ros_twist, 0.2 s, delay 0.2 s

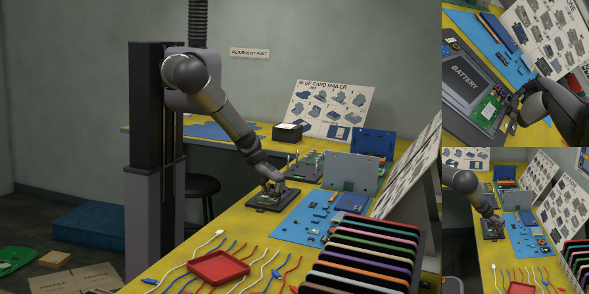R 402 -158 31, 0 0 -100, 100 -4 0, 0, tips 15 33 90, 16 42 91, 6 37 58, -8 34 52. Base. Camera 831 -1435 515, -42 88 -24, 90 44 4

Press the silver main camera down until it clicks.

twist: {linear: {x: 0.002, y: 0.001, z: -0.025}, angular: {x: 0.00, y: 0.00, z: 0.00}}
gripper: {position: 0.000}
thumb: {thumb_x: 0.000, thumb_y: 0.000, thumb_z: 0.000}
index: {index_x: 0.000, index_y: 0.000, index_z: 0.000}
middle: {middle_x: 0.000, middle_y: 0.000, middle_z: 0.000}
ring: {ring_x: 0.000, ring_y: 0.000, ring_z: 0.000}
cmd_vel: {linear: {x: 0.000, y: 0.000}, angular: {z: 0.00}}
